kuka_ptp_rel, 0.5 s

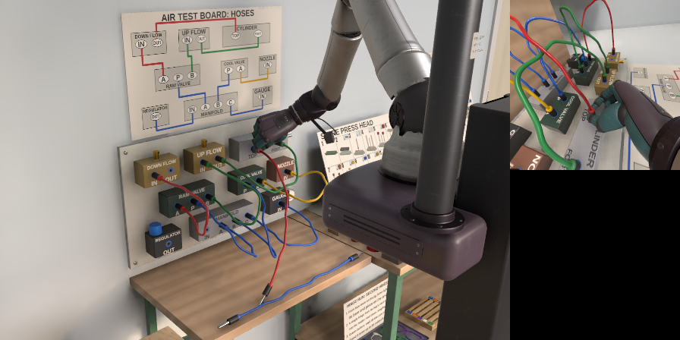R joints 27 54 -3 89 -100 -57 -15, 630 -124 1151, 72 1 -70, -1 100 0, 1, tips 17 36 124, 16 59 125, 6 45 63, -10 43 56, -22 42 51. Torso joints 966. Base. Camera -405 790 1604, 71 -61 -35, -66 -75 0

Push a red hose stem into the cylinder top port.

PTP_REL {A1 0.86, A2 -5.06, A3 -0.54, A4 6.47, A5 0.09, A6 -0.41, A7 -1.45}
GRIP(8.9)
SET_thumb({thumb_x -2.4, thumb_y -28.3, thumb_z 10.1})
SET_index({index_x -4.1, index_y 27.8, index_z 10.8})
SET_base({forward 0.4, left -0.1, turn_left 0.01})
